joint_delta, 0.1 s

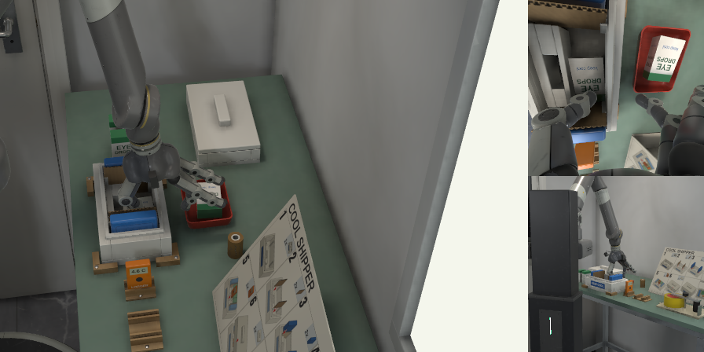R joints 1 39 -26 135 85 16 -81, 424 -177 76, 13 -8 -99, 85 -51 15, 67, tips 0 -46 175, 30 125 157, 0 45 178, -30 119 162. Torso joints 873. Base. Camera -331 -1225 1394, 51 51 -69, 74 -67 4

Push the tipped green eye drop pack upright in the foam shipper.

R514508515496538493464501t500499500i500499500m500500500r500506494 B500500500
